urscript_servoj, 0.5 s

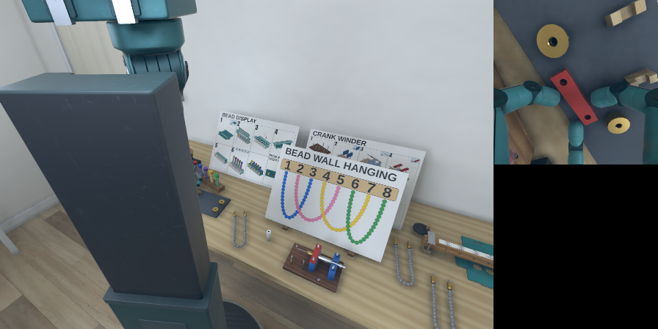R joints -32 21 58 -38 -93 -70, 443 146 7, 0 0 -100, -25 97 0, 40, tips 0 -29 137, 24 14 136, -25 15 137. Torso joints 840. Base. Camera -426 -240 738, 83 10 -56, 10 -99 -3
servoj([-0.5536, 0.3709, 1.0199, -0.6589, -1.6258, -1.2249])
rq_move(185)
set_thumb([0.000, -0.029, 0.137])
set_index([0.024, 0.014, 0.136])
set_middle([-0.025, 0.015, 0.137])
set_torso([0.840])
set_base([0.000, 0.000, 0.0000])

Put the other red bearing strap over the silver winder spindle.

servoj([-0.5549, 0.3690, 1.0203, -0.6602, -1.6255, -1.2228])
rq_move(210)
set_thumb([0.000, -0.021, 0.137])
set_index([0.017, 0.010, 0.137])
set_middle([-0.019, 0.010, 0.137])
set_base([0.000, 0.000, 0.0001])
